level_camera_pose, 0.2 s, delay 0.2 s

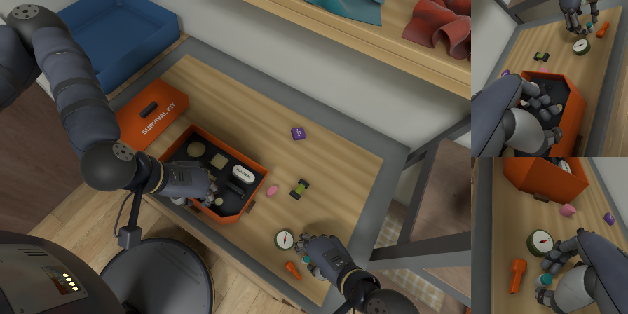R 197 604 38, 0 100 0, -38 0 92, 26, tips 15 27 125, 24 67 125, 6 67 125, -10 40 66, -21 39 60. L -65 511 150, 0 100 0, -98 0 -20, 16, tips 14 -31 124, 24 -62 125, 6 -62 126, -10 -40 66, -21 -39 59. Base. Camera 642, 4 89 46, 100 -4 0
R549651259500600500462500592026t500500500i500500500m500500500r500500500l500500500 L484628287500600500402500480016t500500500i500500500m500500500r500500500l500500500 B500500500

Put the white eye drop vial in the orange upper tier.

R549652259500600500462500592024t500503500i500498500m500498500 L484628288500600500402500480016
